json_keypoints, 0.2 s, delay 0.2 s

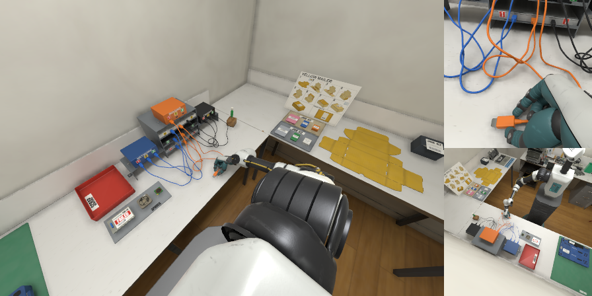R 367 -408 17, 10 51 -86, 98 -21 0, 8, tips 15 30 124, 15 62 125, 6 43 74, -10 40 67, -21 39 60. Base. Head -50 48. Camera 41 -66 748, 43 -51 -75, -77 -64 0
{"arm": {"points": [354.4, -468.6, 119.4, 353.2, -405.0, 16.7, 380.2, -410.7, 16.6], "thumb": [15.4, 30.2, 124.2], "index": [15.4, 62.2, 125.5], "middle": [6.4, 43.4, 74.2], "ring": [-10.0, 40.3, 66.6], "little": [-21.3, 39.0, 59.8]}, "base": [0.0, 0.0, 0.000], "head": [-0.871, 0.838]}

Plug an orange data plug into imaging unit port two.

{"arm": {"points": [354.3, -468.6, 119.4, 356.8, -405.9, 16.7, 376.4, -410.0, 16.6], "thumb": [15.6, 38.9, 122.0], "index": [16.9, 52.4, 122.8], "middle": [6.4, 43.3, 72.3], "ring": [-10.0, 40.3, 64.1], "little": [-20.9, 39.1, 57.8]}, "base": [-0.1, 0.0, 0.000], "head": [-0.868, 0.839]}
